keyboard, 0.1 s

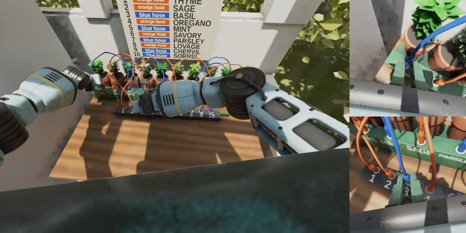R -158 543 486, -33 71 62, 89 1 46, 12. L -411 514 599, -16 72 68, 97 0 23, 12. Base. Camera 620, 0 80 60, 100 0 0

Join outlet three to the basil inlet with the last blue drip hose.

R> f2 x12 L> f2 x12
